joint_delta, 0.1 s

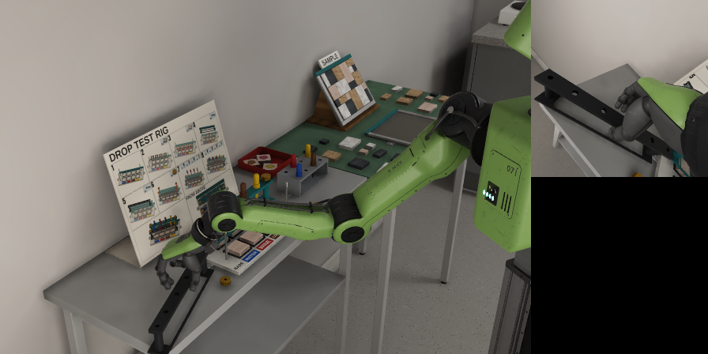R joints 33 22 75 -77 31, 632 -384 58, 0 0 -100, 79 -61 0, 40, tips 15 19 124, 23 74 125, 6 74 125, -10 40 66. Torso joints 767. Base. Camera 933 796 972, -35 -81 -47, -92 40 0

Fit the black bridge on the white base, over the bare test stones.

R498500499504499501t500500500i500500500m500500500r500500500
